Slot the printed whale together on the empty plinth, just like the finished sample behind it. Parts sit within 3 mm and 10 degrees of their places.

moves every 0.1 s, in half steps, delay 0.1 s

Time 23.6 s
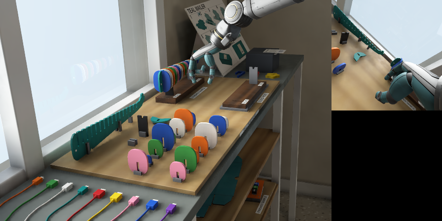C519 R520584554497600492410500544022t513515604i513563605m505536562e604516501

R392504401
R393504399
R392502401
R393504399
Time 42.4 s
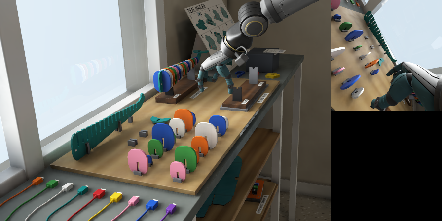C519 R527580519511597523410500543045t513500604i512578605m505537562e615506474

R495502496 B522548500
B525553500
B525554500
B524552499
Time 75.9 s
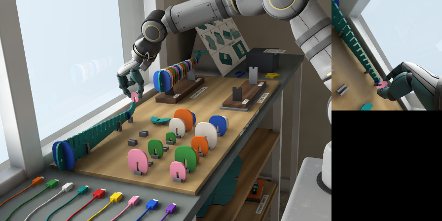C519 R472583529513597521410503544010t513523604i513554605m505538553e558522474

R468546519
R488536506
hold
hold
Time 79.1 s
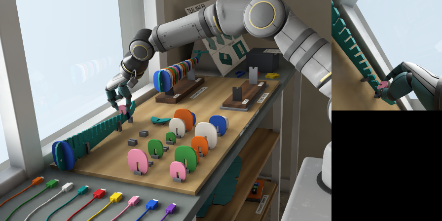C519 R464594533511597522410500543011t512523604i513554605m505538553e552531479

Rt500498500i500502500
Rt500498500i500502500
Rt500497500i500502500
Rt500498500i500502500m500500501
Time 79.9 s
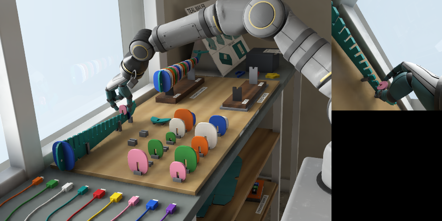C519 R464594533511597522410501543016t512519604i512558605m505537555e552531479

R500512500498500496500t501500500m500500502
R500508500m500500502
R500510500m500500502
R502518501
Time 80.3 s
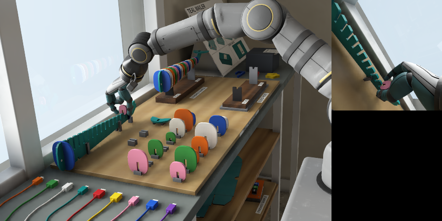C519 R464597533513597521410503543017t513519604i513560605m505537559e551532479

R500522503m500500502
R502526501
R502528501
R502532501m499500505
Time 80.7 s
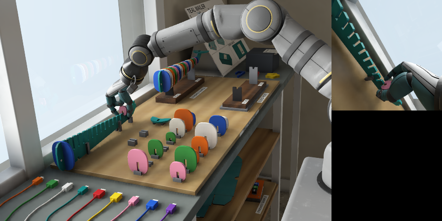C519 R464598533513597521410502543017t513519604i513560605m506536559e550533480

R502538501
hold
R502526501
R503518500m500501506
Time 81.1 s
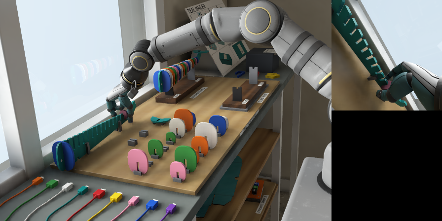C519 R464602533513597521410502543017t513519604i513560605m505536559e550534480

hold
Rm500501506
Rm500501507
hold
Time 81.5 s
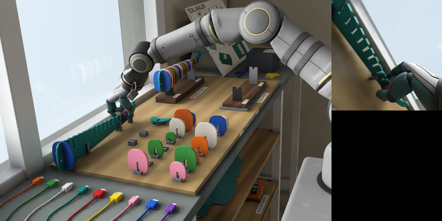C519 R464602533513597521410502543017t513519604i513560605m505536560e550534480

Rm500501507
hold
hold
Rm500501505
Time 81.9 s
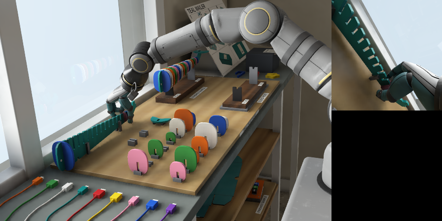C519 R464602533513597521410502543017t513519604i513560605m505536562e550534480

hold
R502518501
R503526500
R501528498
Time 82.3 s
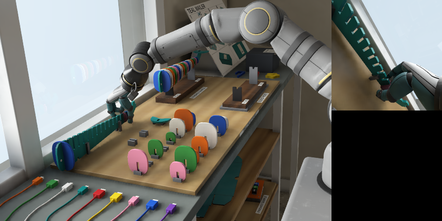C519 R464602533513597521410502543017t513519604i513560605m505536563e550534480

hold
R503526500498500499500m500501505
hold
hold
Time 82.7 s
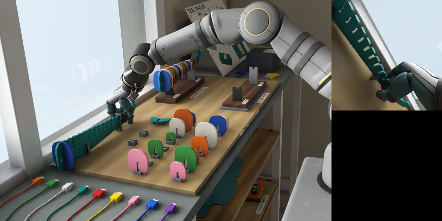C519 R464603533512597522410502543017t513519604i513560605m505536561e549534480

hold
Rm500500507
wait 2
R503504500
R503480500m499500508
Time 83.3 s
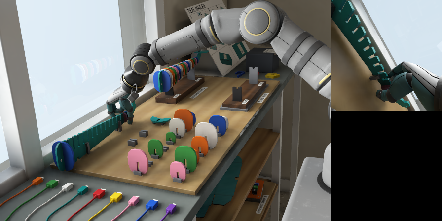C519 R464603533512597522410501543017t513519604i513560605m506537560e550534480

R503442500
R501410496t500497500i500503500
R503394472t500491500i500509500m500499500
R505406444t500486500i500514500m500500498
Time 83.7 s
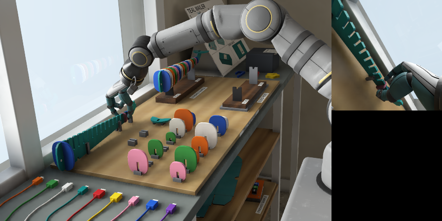C519 R464596533513597521410503543018t513518604i513560605m505536568e551532479

R507438408t500486500i500514500m500500497
R510468384m500500496
R518488373t500495500m500500496
R528498371500500500500
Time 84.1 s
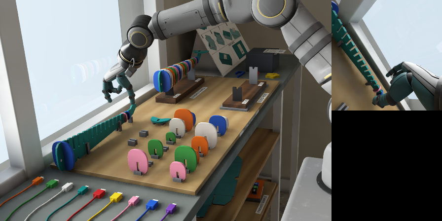C519 R465584521513597521410502543040t513504604i513576605m505536565e555523472

R543500374
R559500382502500501500
R580500398
R600500415
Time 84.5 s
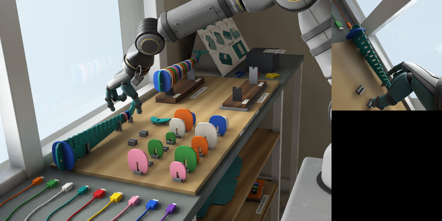C519 R471584500512597522410501543043t513501604i513577605m505536562e562514460

R617502438500502500500
R627502458
R633502480
R635502497
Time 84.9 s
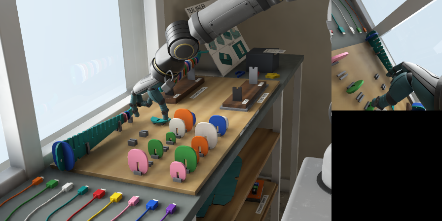C519 R489584488511597523410500543043t513501604i513577605m505536562e577507448

R632500507
R623502513500500500500
R593510513
R563520510
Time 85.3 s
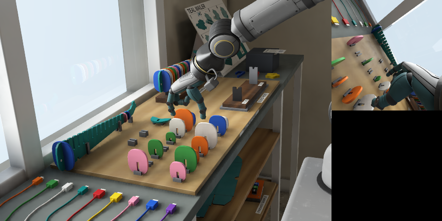C519 R510584488511597523410500544043t513501604i513577605m505536562e593506436

R531520506
hold
hold
R500502503
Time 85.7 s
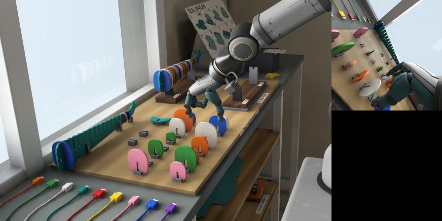C519 R518587489511597523410500543043t513501604i513577605m505536562e598506433

hold
hold
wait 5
R499520502
R499538502
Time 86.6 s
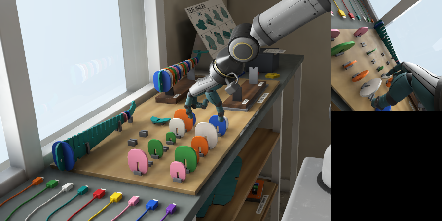C519 R518587489511597523410500544043t513501604i513577605m505536562e597506433

R499552502
R499550502501502498500
R499536502
R499520502500500500500
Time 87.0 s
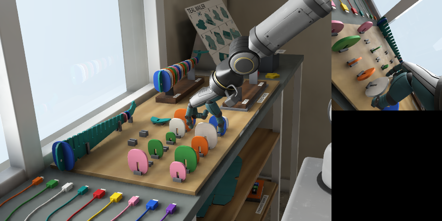C519 R518595489512597523410500544043t513501604i513577605m505536562e593506435

hold
Rt500502500i500497500
Rt500505500i500495500
Ri500495500
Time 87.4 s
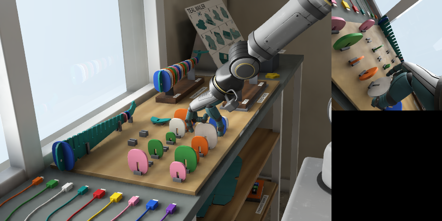C519 R518597489511597523410500544041t513502604i513575605m505536562e591506435

Rt500504500i500495500
Rt500504500i500495500
Rt500499500i500499500
Rt500506500i500493500
Rt501513499i501487499m500500498
Rt501519499i502482498m500500497
hold
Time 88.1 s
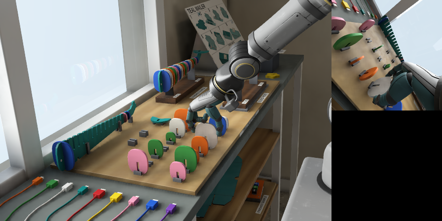C519 R518597489511597523410500544034t513506604i513570605m505536561e591506435

Rt501520498i502481497m500500497
Rt501519498
Ri501481497m500500497
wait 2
R499482502m500500498
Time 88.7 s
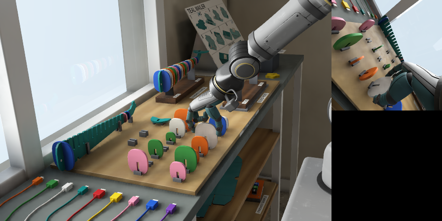C519 R518596489511597523410500544033t513507605i513569605m505536556e591506435

R494462505
R470444520
R444440538m500501498
R418446556
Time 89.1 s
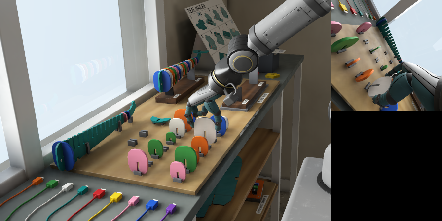C519 R517592490511597523410500544033t513507605i513569605m505536554e593506435

R402458566
R391468568
R386474564
R379476554
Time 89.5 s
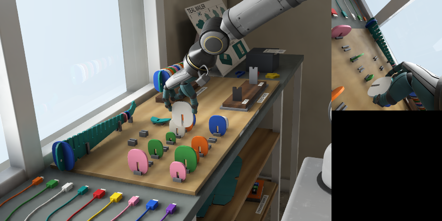C519 R502584499512597523410501544034t513507605i513569605m505537553e583505444

R375476543500500503500
R371476525
R368476508
R371476485
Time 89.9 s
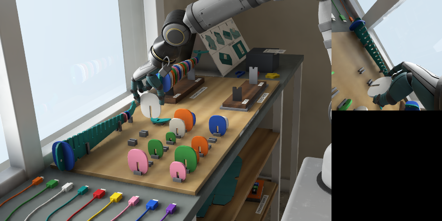C519 R482580506512597523410501544034t513507605i513569605m505537553e569510455

R375478463
R381484445499500502500
R386490432
R395494420
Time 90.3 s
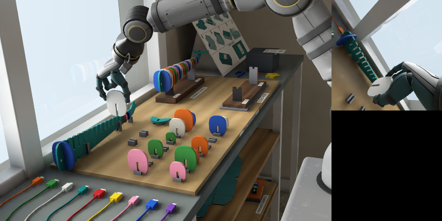C519 R462577502512597523410501544034t513507605i513569605m505537553e555517459

R403496409
R413498406
R420500410
R440510430
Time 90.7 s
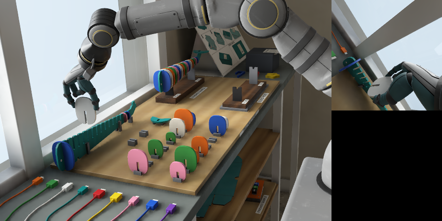C519 R446576488512597522410501544034t513507605i513569605m505537553e542527456

R459516451
R478516476
hold
hold
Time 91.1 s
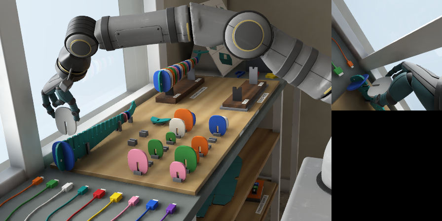C519 R437578478511597522410500544034t513507605i513569605m505537553e535534452

R500500500499500502500
hold
R502500501
hold
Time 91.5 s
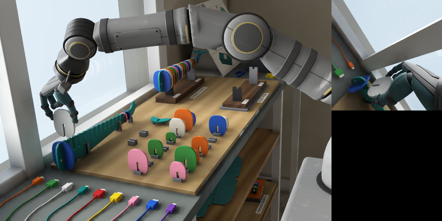C519 R437579478511597522410500544034t513507605i513569605m505537553e535535452

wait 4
R502498501
hold
hold
R503504500
R503512500
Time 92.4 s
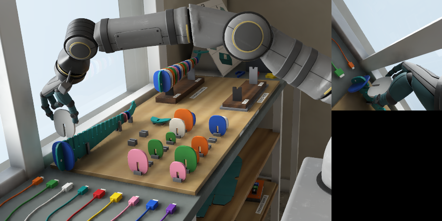C519 R437579478511597522410500544034t513507605i513569605m505537553e535534452

R503520500
R502522501
R500516503
hold
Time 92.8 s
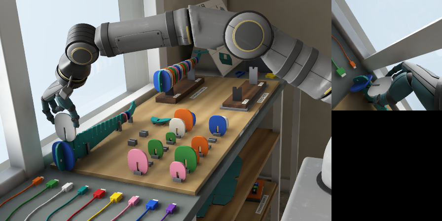C519 R437581478510597522410500544034t512507605i512569605m505537553e535534452

hold
R502508501
hold
hold
hold
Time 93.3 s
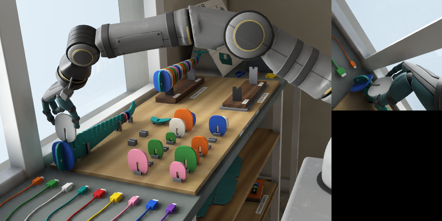C519 R437582478510597522410499544034t512507605i512569605m505537553e535534452

R499516502
R499528502e497508508
R500538500
R500546500
R500548500
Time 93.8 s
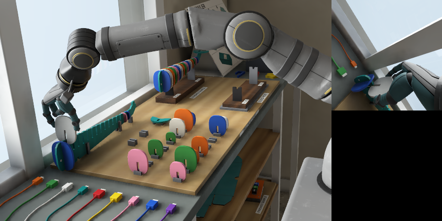C519 R437584478510597522410499544034t512507605i512569605m505537553e535534453

R500546500
R502536501
R502526501
hold
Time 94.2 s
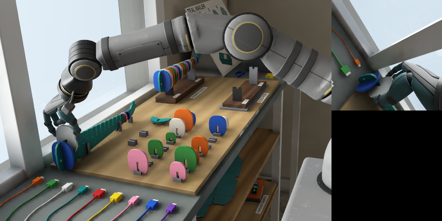C519 R437589477510597522410499544034t512507605i512569605m505537553e535535453

R500514503t504519498
hold
hold
hold
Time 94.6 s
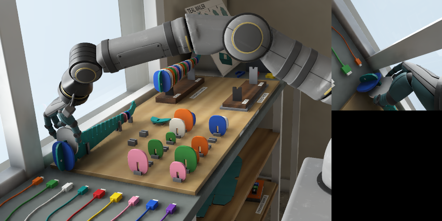C519 R437590477510597522410499544034t512506605i512569605m505537553e535535453

R502522501
R502536501
R502544501
R502546501
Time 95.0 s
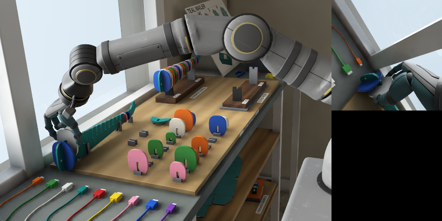C519 R437592477510597522410499544034t513506605i512569605m505537553e535535453

R502536501500500500500
hold
hold
Rt501520498
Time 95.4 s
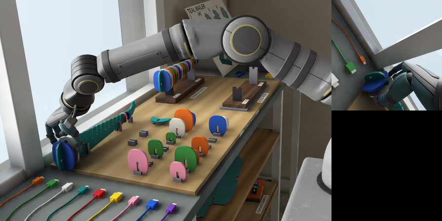C519 R437596477510597522410499544034t513507605i512569605m505537553e534536453

hold
hold
R502510504
hold
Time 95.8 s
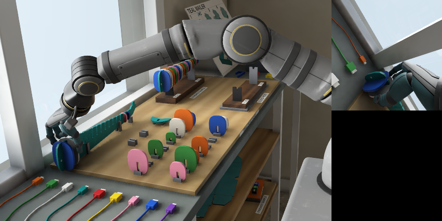C519 R437597477510597522410499544034t512507604i512569605m505537553e534536452

hold
R502502504
R502496501
R496494495
R494494485
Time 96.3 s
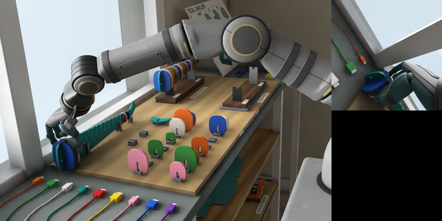C519 R437596477510597522410499544034t512507604i512569605m505537553e534536453

R488496479
R490498477
R492504487
R498512496
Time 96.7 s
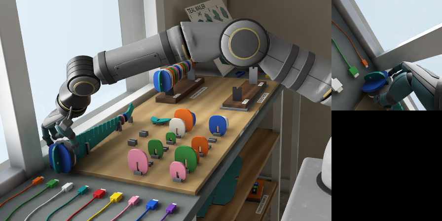C519 R436596474510597522410499544034t513507605i513569605m505537553e533537451

R500518503
R500524503
R500528503
R500528503
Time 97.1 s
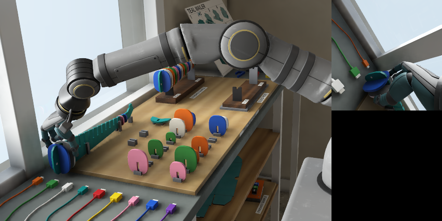C519 R435597474510597522410499544034t512507604i512569605m505537553e533538451

R500524503
R500524503
hold
hold
hold
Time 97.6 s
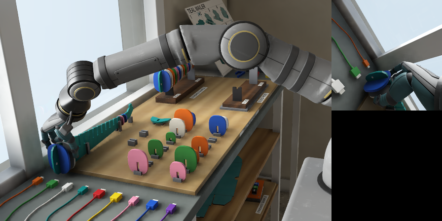C519 R435598474509597522410498544035t512506604i512569605m505538552e532538451

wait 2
R503516502
R503508502
R502502501
R502496501
R496494495
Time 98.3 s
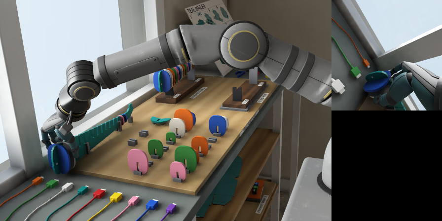C519 R435598474510597522410499544034t512506604i512569605m505538552e533538451

R494494488
R494496485
hold
R500498497
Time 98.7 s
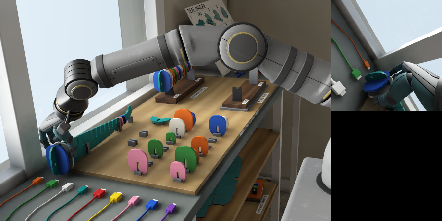C519 R434597472510597522410499544034t513506605i513569605m505537553e532539450

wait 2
Rt500510500i501490500
Rt501500500i500500501
Rt500499500i500501500
Rt500498500i500501500
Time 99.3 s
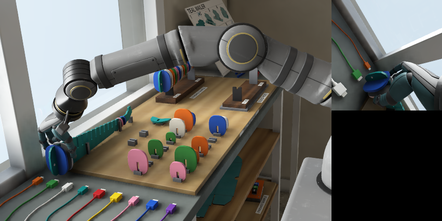C519 R434597472510597522410499544036t512505605i512571606m505537553e532539450

Rt500498500i500501499
Rt500497500i500502500
Rt500496500i500503500
Rt500498500i500504500m500499502
Rt501500500m500500505
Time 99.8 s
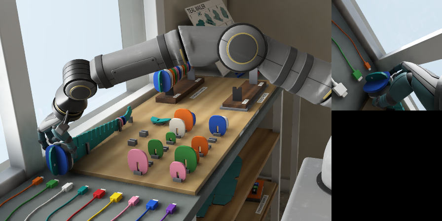C519 R434597472510597522410499544041t512502605i512574605m505537553e532539450

Rm500500506
R502488501m500500505
R502468501m500500505
R510444507t500501500
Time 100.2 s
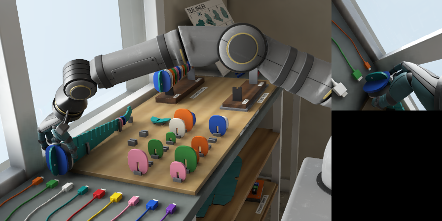C519 R434597472510597522410499544042t513502605i512576605m505537558e532539450

R527426521
R552428537m500500501
R583452553
R603476566501500498500
